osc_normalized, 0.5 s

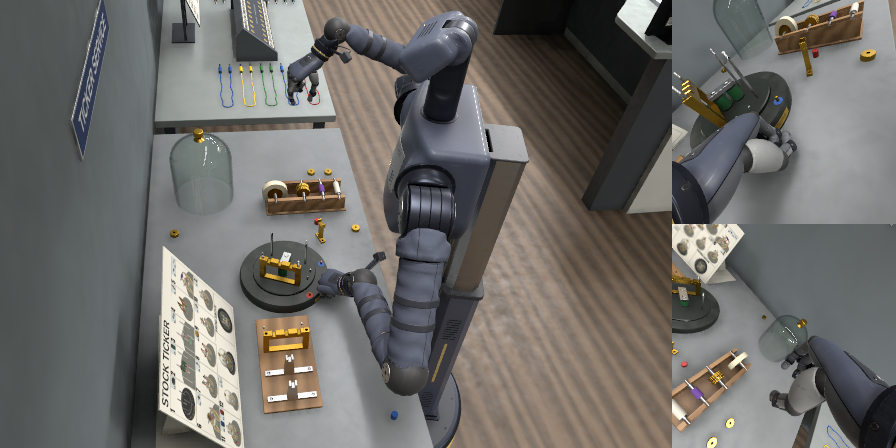R 378 -410 334, 1 0 -100, 87 50 1, 23, tips 15 21 124, 15 73 125, 7 44 74, -10 40 66, -21 39 59. L 217 25 -10, -12 -21 -97, -83 55 -2, 0, tips 35 -65 102, 20 -42 63, 6 -38 60, -10 -36 55, -22 -38 55. Base. Camera 252 1100 1311, -1 -72 -70, -99 -7 8

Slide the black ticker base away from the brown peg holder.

[0.000, 0.000, 0.000, 0.000, 0.000, 0.000, 0.52, 0.000, 0.000, 0.000, 0.000, 0.000, 0.000, 0.000, 0.000, 0.000, 0.000, 0.000, 0.000, 0.000, 0.000, 0.000, 0.105, -0.147, -0.005, 0.000, 0.000, 0.000, 1.00, 0.000, 0.000, 0.000, 0.000, 0.000, 0.000, -0.002, -0.014, 0.021, -0.002, -0.004, 0.013, -0.003, 0.006, 0.002, 0.000, 0.000, 0.000]
